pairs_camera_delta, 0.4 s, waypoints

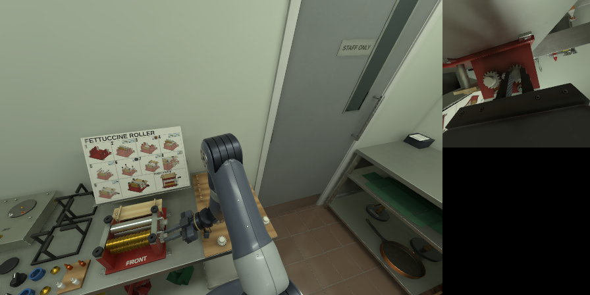R -219 359 653, -91 41 1, 26 59 -77, 20. Base. Camera 749, 0 -81 -59

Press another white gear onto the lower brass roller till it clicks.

position x=-4 y=+1 z=-1 rotation rx=+0.0 ry=+0.0 rz=+0.1 grip=-10 | base forward=+0 left=+0 turn_left=+0.0
